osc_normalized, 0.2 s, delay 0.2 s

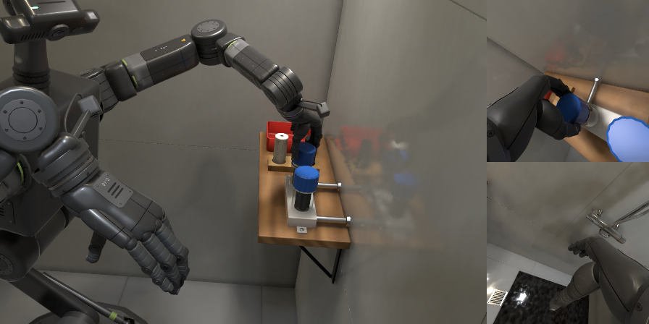R 400 -340 276, 0 0 -100, 100 0 0, 96, tips 15 -12 123, 21 106 124, 4 106 125, -13 107 122, -28 104 102. L 586 278 133, 0 -1 -100, -51 -86 0, 53, tips 14 -12 124, 24 -80 126, 6 -79 125, -10 -42 57, -22 -42 51. Base. Camera 592 -729 688, -14 85 -52, 98 19 6

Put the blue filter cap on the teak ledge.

[0.002, -0.001, -0.001, 0.000, 0.000, 0.000, -1.00, 0.000, 0.000, 0.000, 0.000, 0.000, 0.000, 0.000, 0.000, 0.000, 0.000, 0.000, 0.000, 0.000, 0.000, 0.000, 0.001, -0.003, 0.028, 0.002, -0.006, 0.168, 0.22, 0.001, -0.007, -0.006, 0.000, 0.000, 0.000, 0.000, 0.000, 0.000, 0.003, -0.005, -0.007, 0.000, 0.000, 0.000, 0.000, 0.000, 0.000]
